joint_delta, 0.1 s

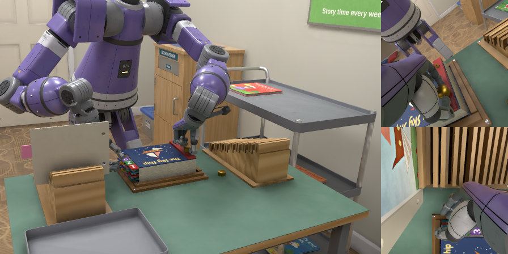R joints 7 40 6 126 50 -84 159, 392 -256 92, 66 57 -50, -38 -32 -87, 27, tips 15 26 124, 21 68 125, 4 68 125, -12 69 122. L joints 90 -1 -88 52 94 -106 -137, 426 -18 75, 0 1 -100, 97 -22 0, 12, tips 17 -27 106, 18 -64 108, 6 -44 73, -10 -40 65. Torso joints 456. Base. Camera 1275 -801 538, -70 65 -31, 67 74 4

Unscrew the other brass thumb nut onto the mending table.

R500500499500500500500501t500500500i500501500m500500500r500500500 L467578568571535592729488t500493498i501508497m500500497r500500497 B500500500
